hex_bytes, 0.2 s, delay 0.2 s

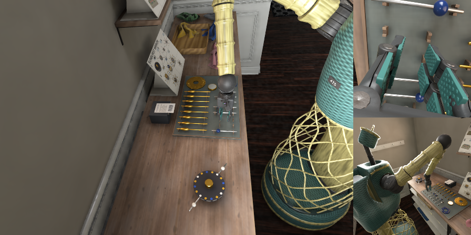R 149 892 801, -1 100 0, -95 -1 32, 32. Camera 966, -9 73 67, 99 13 0

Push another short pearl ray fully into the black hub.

69F8A781B80B7E6B88B79
